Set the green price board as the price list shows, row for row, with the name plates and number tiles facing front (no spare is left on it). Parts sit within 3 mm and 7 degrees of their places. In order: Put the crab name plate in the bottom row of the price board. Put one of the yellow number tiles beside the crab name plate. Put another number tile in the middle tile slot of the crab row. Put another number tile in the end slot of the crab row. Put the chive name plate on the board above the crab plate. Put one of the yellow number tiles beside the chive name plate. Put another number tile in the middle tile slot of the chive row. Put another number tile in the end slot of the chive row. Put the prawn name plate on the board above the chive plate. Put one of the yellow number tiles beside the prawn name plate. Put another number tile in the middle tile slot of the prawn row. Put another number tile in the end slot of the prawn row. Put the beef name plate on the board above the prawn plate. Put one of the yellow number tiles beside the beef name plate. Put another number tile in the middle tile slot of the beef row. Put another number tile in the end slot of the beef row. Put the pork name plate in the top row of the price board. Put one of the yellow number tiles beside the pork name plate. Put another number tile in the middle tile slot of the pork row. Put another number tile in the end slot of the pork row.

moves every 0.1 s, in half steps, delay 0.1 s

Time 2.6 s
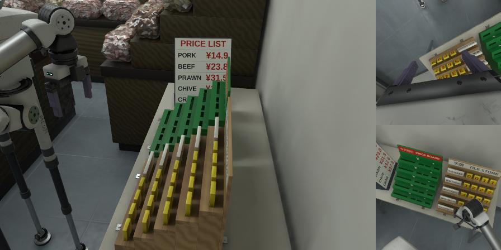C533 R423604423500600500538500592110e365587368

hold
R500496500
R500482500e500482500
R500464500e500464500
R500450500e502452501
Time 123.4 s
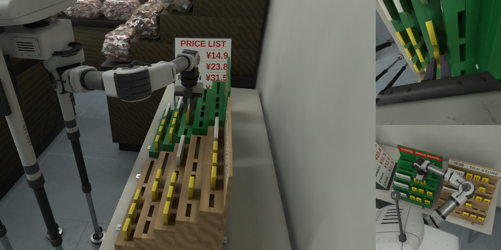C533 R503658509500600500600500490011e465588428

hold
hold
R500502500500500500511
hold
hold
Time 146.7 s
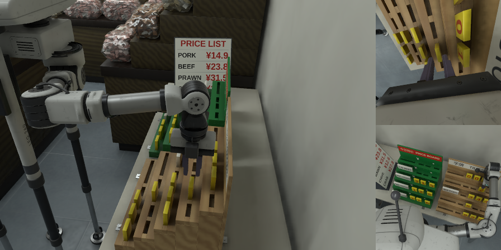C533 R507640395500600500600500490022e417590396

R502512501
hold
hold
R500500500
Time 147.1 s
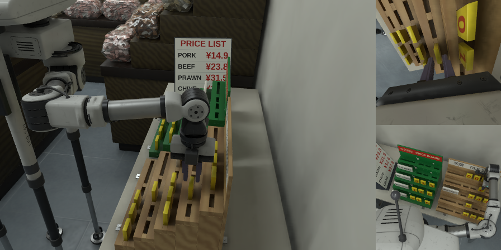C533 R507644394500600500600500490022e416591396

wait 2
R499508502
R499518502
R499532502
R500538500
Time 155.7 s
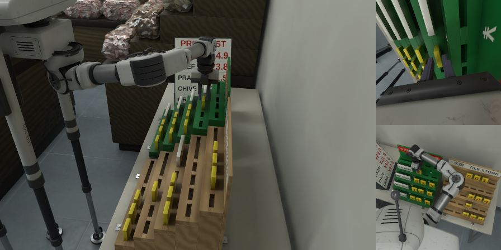C533 R519644520500600500599500490022e472580441

R478468409
R475492393
R474506388
R473510386
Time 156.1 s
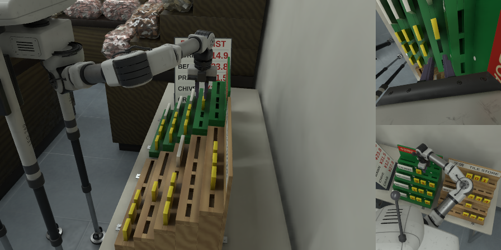C533 R515638504500600500599500490022e463578430

R472512388
R473512389
R473512389
R474512388
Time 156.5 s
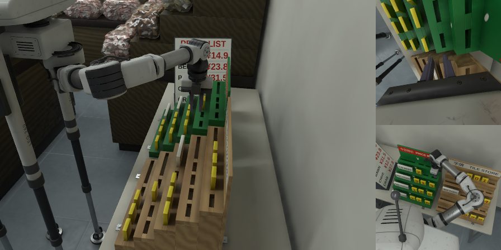C533 R509640479500600501600500490022e444580411

R474510388499500502500
R473510389
R473512389
R472512388
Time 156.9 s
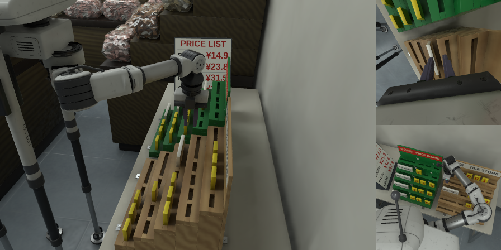C533 R505642459500600501600500490022e432583404

R473512386
R474510388
R473512389
R474514392
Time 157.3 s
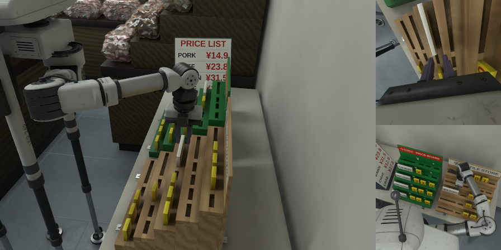C533 R499644433500600501600500490022e414587396

R474516395
R479524414
R486534440497500500500
R493540467
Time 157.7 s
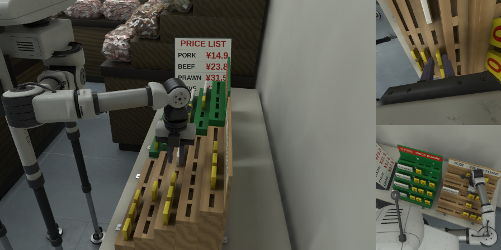C533 R494649414500600501600500490022e405591394

R498534486
R498524496
hold
R500504500
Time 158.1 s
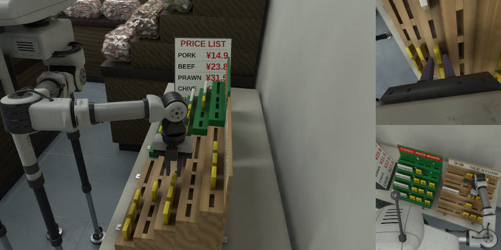C533 R493655411500600500600500490022e404593394

hold
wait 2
R500508503
R500518503
R500530500
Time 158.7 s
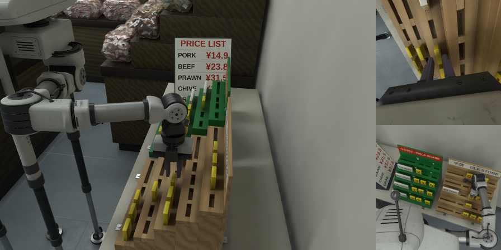C533 R493656411500600500600500490022e404593394

R500536500
R500530500
R500520500
R500510500
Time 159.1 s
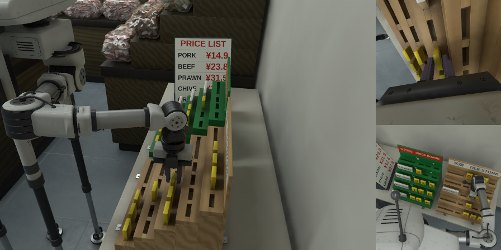C533 R493662411500600500600500490022e405596393

hold
hold
R500500500500500500478
hold
hold
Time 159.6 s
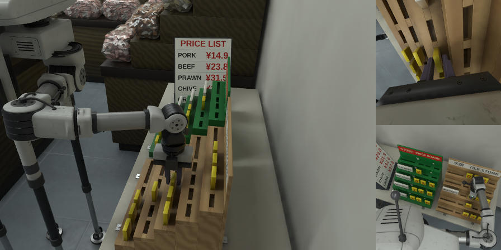C533 R493663411500600500600500490021e405597393

hold
hold
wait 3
R500486500
R500470500
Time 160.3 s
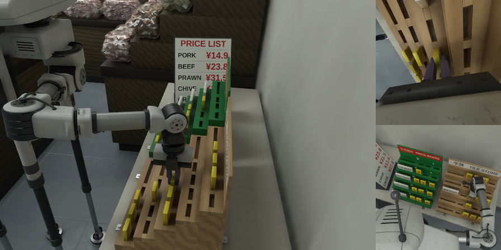C533 R493662411500600500600500490011e405597393

R500450500
R499436502
R499426502
R499426502
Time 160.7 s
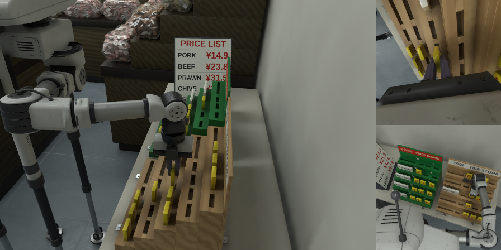C533 R493650411500600500600500490011e404590394

R502442501
R502462501
R500482500
R500494500
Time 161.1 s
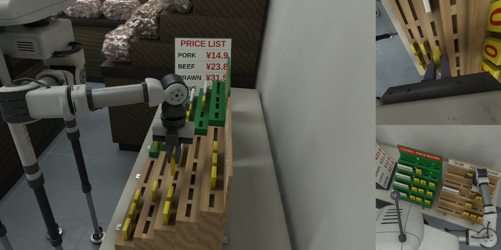C533 R493642411500600500600500490011e404586395

hold
R500500500
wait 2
R505494522
R514490550
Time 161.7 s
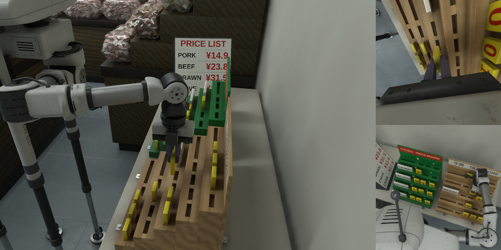C533 R493641411500600500599500490011e404586395

R523484580500498500500
R527484598
R528484612
R529488615
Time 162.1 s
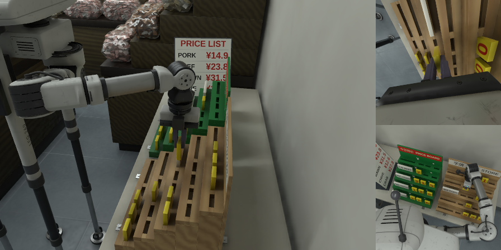C533 R499638431500600499600500491011e415582398

R530488616
R530488616
R530488616
R529488615
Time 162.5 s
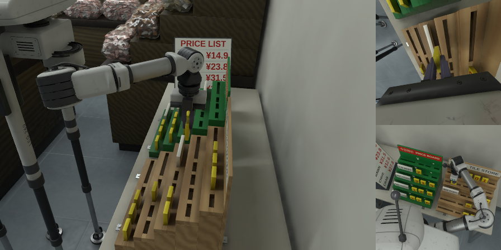C533 R504635455500600499600500491011e430579404

R530488613
R530488613503500500500
R529488615
R529488615501500498500e581504559
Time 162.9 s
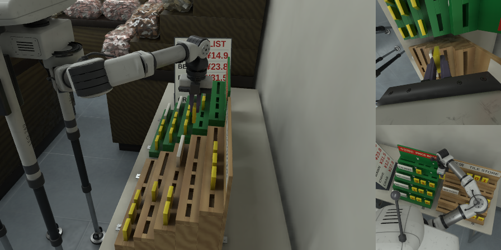C533 R510633475499600500600501491011e442576411

R529490615e583518563
R530496613e579518568
R527514604
R523532590
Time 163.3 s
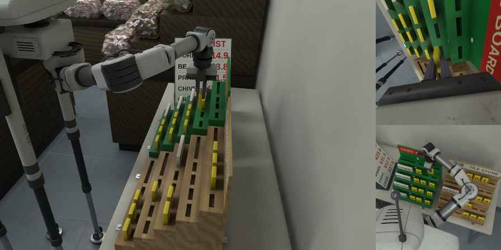C533 R516632498500600500600500491011e459578425

R515552555
R508562522
R502554501
R498536499
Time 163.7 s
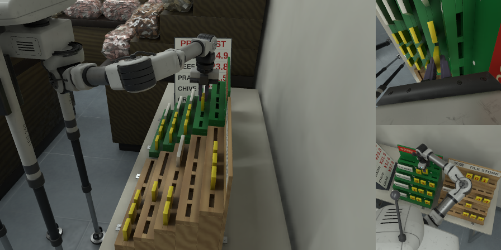C533 R518643508500600500600500491011e467582433

R501518498
hold
R500502500
hold
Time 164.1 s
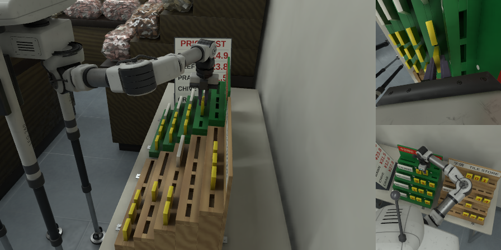C533 R518646508500600500600500491011e468584433

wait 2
R500502500
R500506500
R500514500
R500520500
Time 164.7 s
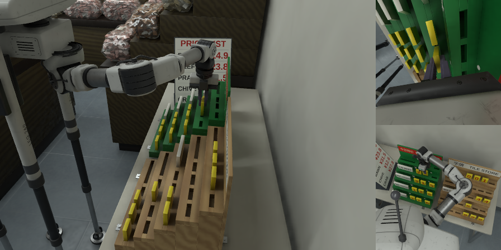C533 R518647508500600500600500491011e468585432

R500524500
R500524500
hold
R500504500
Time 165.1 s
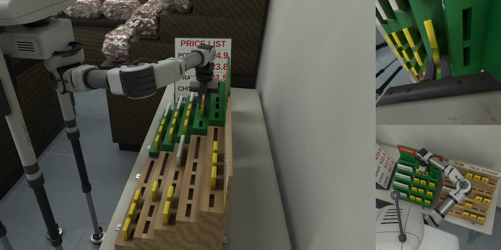C533 R518651508500600500600500491011e468587432

hold
hold
R500500500500500500511
hold
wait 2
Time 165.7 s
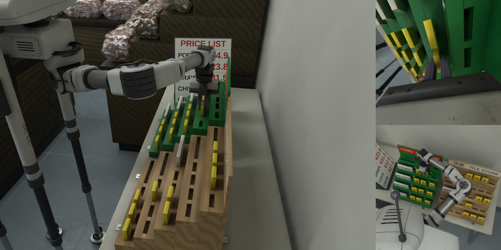C533 R518652508500600500600500491017e468587432

hold
hold
R500488500
R500464500
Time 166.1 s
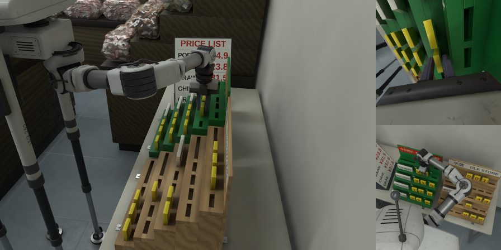C533 R518652508500600500600500491022e468587432

R493444487
R479438465
R465456439
R452488416
